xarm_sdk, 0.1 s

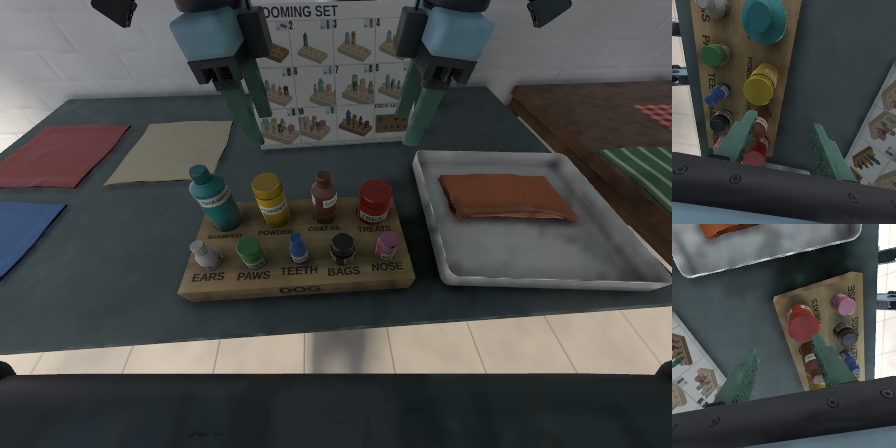R 523 -102 211, -1 10 -99, -100 1 1, 60. L 522 108 211, 0 -10 -100, 100 1 0, 60. Base. Head 0 54. Camera 221 0 385, 58 0 -81, 0 -100 0
right.set_servo_cartesian([523.0, -102.0, 210.8, 179.6, 5.8, -90.3])
right.set_gripper_position(464)
left.set_servo_cartesian([522.4, 108.4, 211.2, -179.9, 5.6, 90.7])
left.set_gripper_position(466)
base.move(0.0, 0.0, 0.0)
head.move(0.0, 54.5)

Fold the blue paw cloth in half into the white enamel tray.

left.set_servo_cartesian([522.3, 108.5, 211.2, -179.9, 5.6, 90.7])
base.move(-1.9, 34.7, 0.3)
